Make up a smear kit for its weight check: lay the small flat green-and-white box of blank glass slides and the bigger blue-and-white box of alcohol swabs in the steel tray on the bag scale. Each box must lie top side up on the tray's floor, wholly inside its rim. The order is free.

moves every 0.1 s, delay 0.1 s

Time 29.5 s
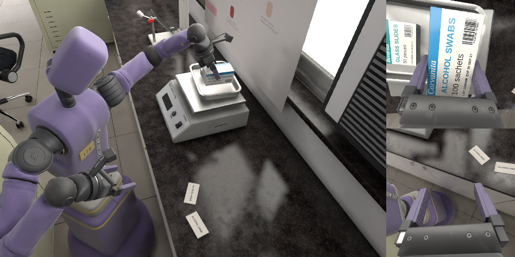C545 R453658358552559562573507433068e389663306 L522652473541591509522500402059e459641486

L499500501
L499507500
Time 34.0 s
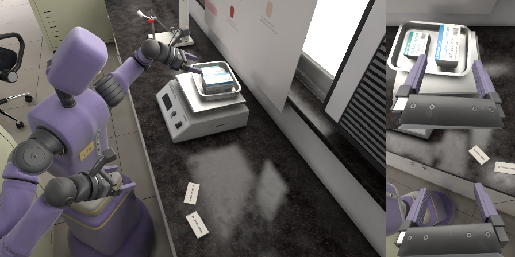C545 R453658358552559562573507432068e389663306 L504639467583549526525509404068e445651493

hold
hold
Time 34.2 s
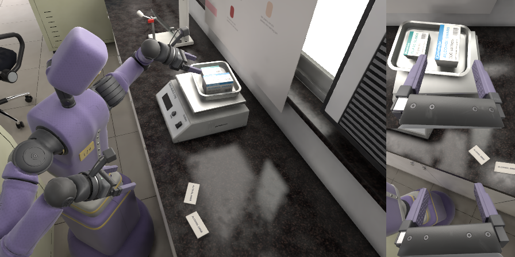C545 R453658358552559562573507432068e389663306 L504639467583549526525509404068e445651493

done
